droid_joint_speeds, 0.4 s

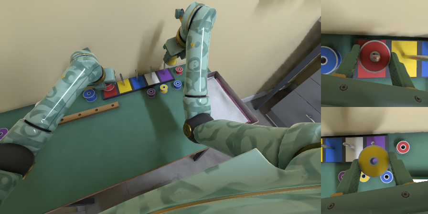R joints 42 -10 11 106 121 140 104, 582 -234 147, 49 10 -87, 20 -98 0, 48. L joints 58 10 -53 78 54 -95 67, 626 50 55, 49 -9 -87, -18 -98 1, 49. Torso joints 302. Base. Head -20 57. Camera 146 -24 524, 51 -19 -84, -35 -94 0

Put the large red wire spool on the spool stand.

[0.00, 0.00, 0.00, 0.00, 0.00, 0.00, 0.00, 0.66, -0.03, -0.01, -0.02, -0.04, -0.05, 0.08, -0.03, 0.64, 0.000, 0.000, 0.000, 0.000, 0.00, 0.00]
